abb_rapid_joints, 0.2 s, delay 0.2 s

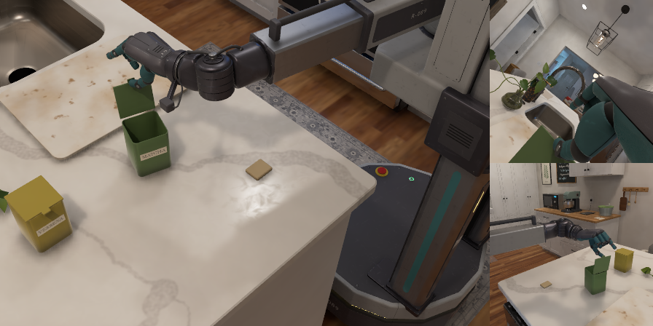R joints -80 92 204 -79 -68 84, 371 741 227, 67 16 -73, 71 17 69, 32, tips 15 13 122, 15 82 123, 6 37 87, -9 31 79, -18 33 70. Torso joints 693. Camera -459 1223 991, 47 -47 -75, -70 -72 2
MoveAbsJ [-80.4,91.6,203.7,-79.0,-67.7,84.5], vmax, fine, tool0;
g_MoveTo 31.8;
Set_thumb [15.4,12.5,122.2];
Set_index [15.5,82.0,123.1];
Set_middle [6.5,36.5,86.7];
Set_ring [-8.5,31.3,78.5];
Set_little [-18.3,32.6,70.3];
Set_torso [692.8];

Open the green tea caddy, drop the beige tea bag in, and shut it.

MoveAbsJ [-80.9,91.9,184.7,-77.3,-62.8,79.1], vmax, fine, tool0;
g_MoveTo 31.6;
Set_thumb [15.3,12.6,122.2];
Set_index [15.4,82.3,123.1];
Set_middle [6.5,36.3,85.9];
Set_ring [-8.6,31.3,78.4];
Set_little [-18.1,33.1,70.4];
